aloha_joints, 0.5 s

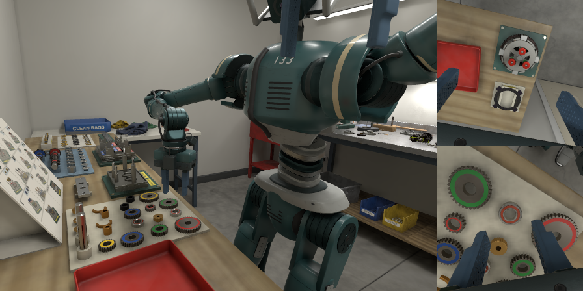R joints 67 47 -90 131 68 -88 39, 305 -148 78, -1 0 -100, -70 71 0, 47. L joints 5 126 29 117 -43 98 -141, 289 300 433, 0 0 -100, 0 100 0, 110. Torso joints 476. Base. Camera 564 515 379, -50 -83 -23, -86 51 3
[0.085, 2.191, 0.505, 2.048, -0.742, 1.718, -2.459, 1.00, 1.170, 0.824, -1.565, 2.286, 1.182, -1.538, 0.689, 0.43, 0.476, 0.000, 0.000, 0.000]

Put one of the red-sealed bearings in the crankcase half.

[0.085, 2.192, 0.505, 2.049, -0.742, 1.718, -2.459, 1.00, 1.107, 0.812, -1.608, 2.234, 1.093, -1.480, 0.657, 0.42, 0.476, 0.000, 0.000, 0.000]
